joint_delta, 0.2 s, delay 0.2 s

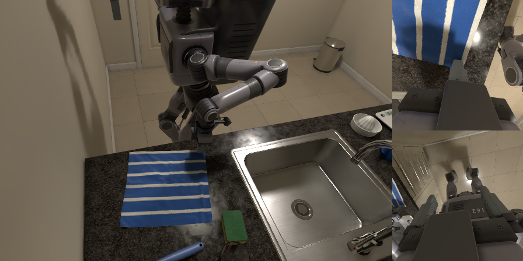R joints 150 -4 -107 58 151 -107 62, 340 22 1275, 0 0 -100, 0 -100 0, 94. L joints 71 143 -81 131 100 -77 -19, 114 521 943, 2 -1 -100, -13 -99 1, 0. Torso joints 351. Camera 346 1049 1677, -24 -63 -74, -96 28 7

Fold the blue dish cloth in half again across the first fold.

R500501500501500501500500 L448316637331512392444528
